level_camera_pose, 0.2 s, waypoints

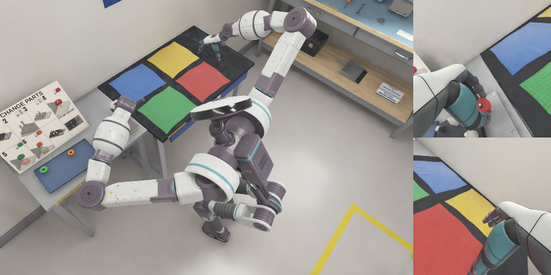R 97 1200 1405, 0 100 0, -87 0 49, 119, tips 21 -14 152, 30 130 154, 6 130 155. L -395 1271 928, 0 100 0, 73 0 -68, 35, tips 21 -28 153, 30 -83 154, 6 -85 154. Base. Camera 2158, 6 84 54, 100 -7 0
R524800601500600500413500549119t500500500i500500500m500500500 L401818482500600500573500432035t500500500i500500500m500500500 B500500500

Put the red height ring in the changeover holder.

L401819482500600500573500432021t501488497i500506498m500504498
